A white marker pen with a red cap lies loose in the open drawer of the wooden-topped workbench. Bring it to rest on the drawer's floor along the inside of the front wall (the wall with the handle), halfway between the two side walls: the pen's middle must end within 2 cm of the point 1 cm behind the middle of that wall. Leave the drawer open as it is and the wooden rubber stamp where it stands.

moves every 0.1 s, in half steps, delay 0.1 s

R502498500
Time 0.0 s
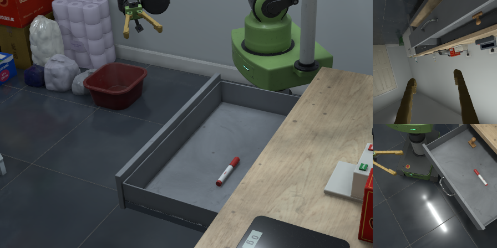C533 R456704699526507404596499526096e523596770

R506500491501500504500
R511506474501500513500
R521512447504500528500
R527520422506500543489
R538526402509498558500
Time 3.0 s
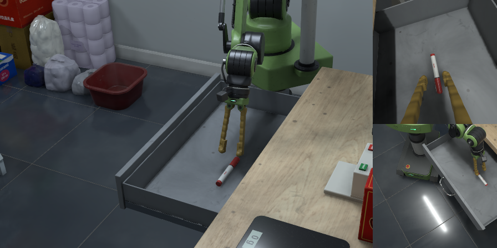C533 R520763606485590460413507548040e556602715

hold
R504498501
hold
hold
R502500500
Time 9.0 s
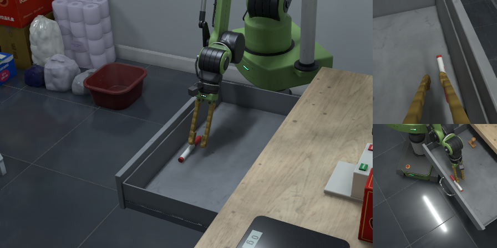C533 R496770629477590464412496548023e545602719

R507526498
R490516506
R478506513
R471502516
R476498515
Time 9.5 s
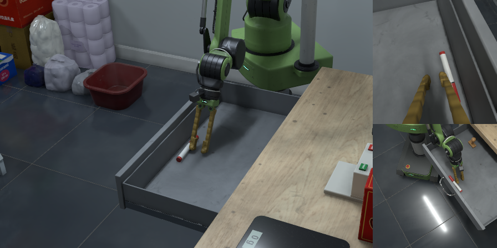C533 R495775630477590464412497548023e543605714

R485498509
R493498504
hold
hold
hold
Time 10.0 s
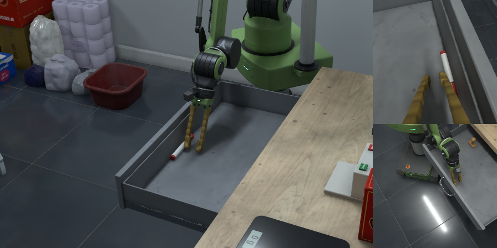C533 R492775631477590464412497548023e541605715

hold
hold
hold
R511488497
R522474493500500500506
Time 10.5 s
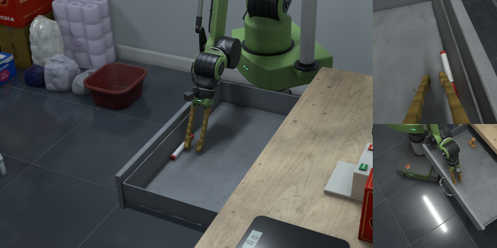C533 R492775631477590464412497548023e541605715

R536452494
R544434496500500500536
R550420498
R549414500500500500540
R549416504498500500540
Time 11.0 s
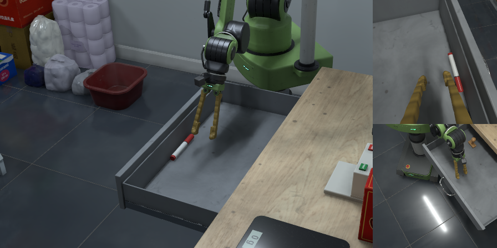C533 R502760630477591465412496548048e551598726

R544424505498500501540
R535442500498500501535
R525460500
R513480499
hold
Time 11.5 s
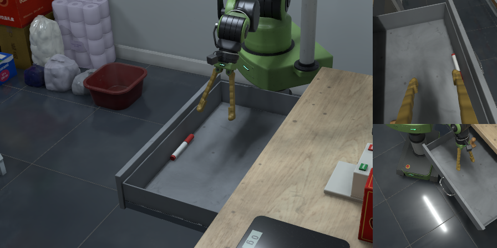C533 R510744630476590464413496548093e561591744

hold
hold
hold
hold
hold
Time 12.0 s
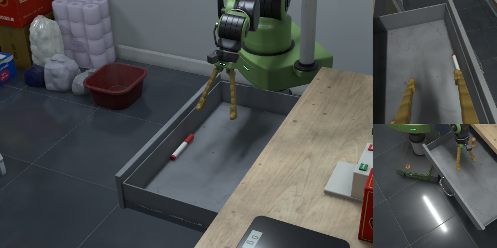C533 R511744630477590464412497548096e561590745

hold
hold
hold
hold
hold
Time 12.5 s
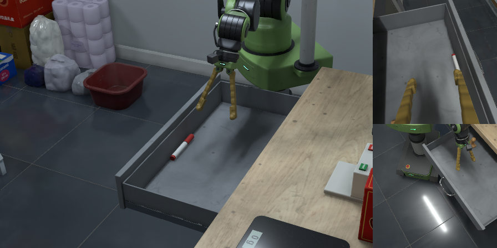C533 R510744630477590464412497548096e561590745

hold
hold
hold
hold
hold
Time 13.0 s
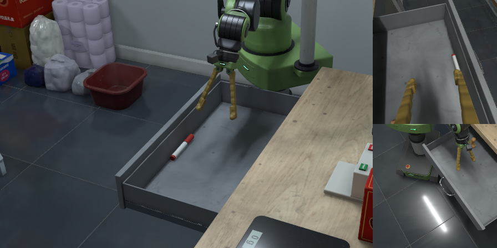C533 R510744630477590464412497548096e561590745

done
